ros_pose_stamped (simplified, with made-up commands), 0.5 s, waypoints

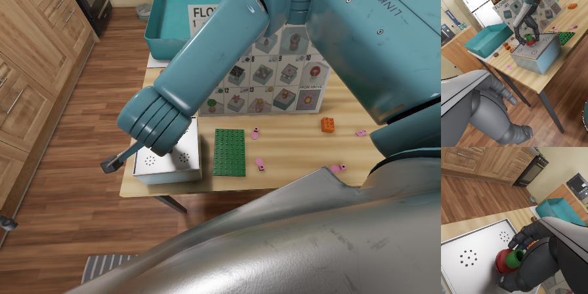R 402 12 112, 0 0 -100, 100 2 0, 47, tips 15 16 125, 24 77 126, 6 78 126. L 291 324 162, -14 -14 -98, -76 65 2, 28, tips 15 -17 124, 15 -77 126, 7 -43 74. Base. Camera 147 -26 489, 42 -19 -89, -41 -91 0
right_pose: {position: {x: 0.4021, y: 0.0122, z: 0.1121}, orientation: {x: -0.699, y: -0.715, z: 0.000, w: 0.000}}
right_gripper: {position: 0.0469}
right_thumb: {thumb_x: 0.0148, thumb_y: 0.0156, thumb_z: 0.1247}
right_index: {index_x: 0.0240, index_y: 0.0775, index_z: 0.1257}
right_middle: {middle_x: 0.0063, middle_y: 0.0776, middle_z: 0.1257}
left_pose: {position: {x: 0.2910, y: 0.3239, z: 0.1616}, orientation: {x: 0.414, y: -0.905, z: 0.033, w: 0.091}}
left_gripper: {position: 0.0280}
left_thumb: {thumb_x: 0.0152, thumb_y: -0.0169, thumb_z: 0.1245}
left_index: {index_x: 0.0147, index_y: -0.0766, index_z: 0.1256}
left_middle: {middle_x: 0.0066, middle_y: -0.0434, middle_z: 0.0744}
base: {forward: 0.0000, left: 0.0000, turn_left: 0.000}

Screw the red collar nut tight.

right_pose: {position: {x: 0.4026, y: 0.0120, z: 0.1128}, orientation: {x: -0.482, y: -0.876, z: -0.003, w: 0.003}}
right_gripper: {position: 0.0460}
right_thumb: {thumb_x: 0.0148, thumb_y: 0.0166, thumb_z: 0.1247}
right_index: {index_x: 0.0240, index_y: 0.0780, index_z: 0.1257}
right_middle: {middle_x: 0.0063, middle_y: 0.0777, middle_z: 0.1256}
left_pose: {position: {x: 0.2911, y: 0.3244, z: 0.1617}, orientation: {x: 0.414, y: -0.905, z: 0.033, w: 0.090}}
left_gripper: {position: 0.0287}
left_thumb: {thumb_x: 0.0144, thumb_y: -0.0165, thumb_z: 0.1245}
left_middle: {middle_x: 0.0066, middle_y: -0.0434, middle_z: 0.0746}
base: {forward: -0.0002, left: -0.0004, turn_left: 0.000}
